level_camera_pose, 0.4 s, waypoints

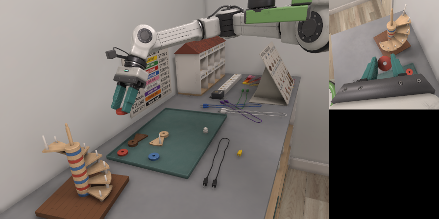R -156 257 678, -37 80 -47, -79 0 62, 38. Base. Camera 509, -4 38 92, 100 10 0
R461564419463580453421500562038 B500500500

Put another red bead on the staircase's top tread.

R432555400468580449415500553030
